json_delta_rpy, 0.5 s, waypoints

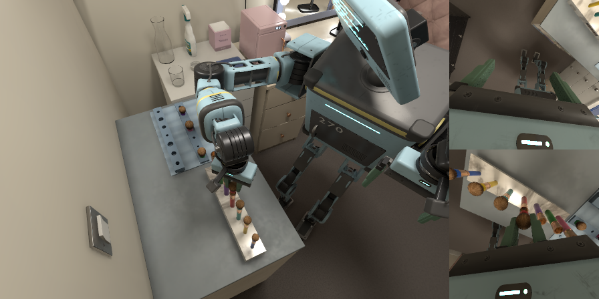R 518 -143 189, -1 0 -100, 33 -94 -1, 24. L 362 180 342, 0 0 -100, 0 -100 0, 110. Base. Camera 758 58 818, -41 -40 -82, -69 73 -1

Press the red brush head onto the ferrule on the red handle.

{"right": {"position": {"x": 0.9, "y": -0.7, "z": -12.9}, "rotation": {"roll": 0.0, "pitch": -0.1, "yaw": 0.0}, "grip": 0.00}, "left": {"position": {"x": 0.2, "y": -0.1, "z": 0.1}}, "base": {"forward": 0.2, "left": 0.0, "turn_left": 0.0}}
